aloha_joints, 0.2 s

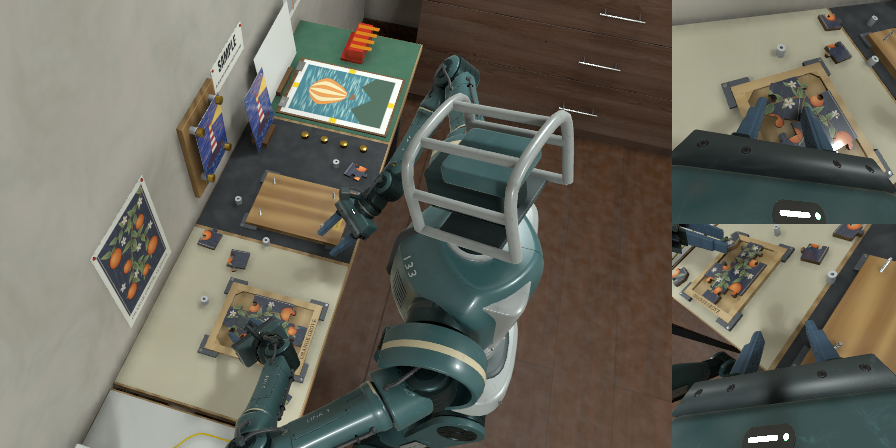R joints 71 77 -124 133 -17 -23 -100, 339 -189 74, 56 53 -64, 68 -73 -1, 58. L joints 78 42 -124 114 -4 -40 -84, 462 91 54, 64 -43 -64, -56 -83 0, 48. Torso joints 444. Base. Camera 106 626 1391, 14 -55 -83, -96 -28 2
[1.364, 0.733, -2.157, 1.992, -0.064, -0.699, -1.474, 0.44, 1.240, 1.341, -2.166, 2.315, -0.301, -0.404, -1.752, 0.53, 0.444, 0.000, 0.000, 0.000]

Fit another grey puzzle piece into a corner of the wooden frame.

[1.281, 0.549, -2.067, 1.948, 0.031, -1.028, -1.387, 0.37, 1.143, 1.483, -2.108, 2.331, -0.437, -0.456, -1.581, 0.53, 0.445, 0.000, 0.000, 0.000]
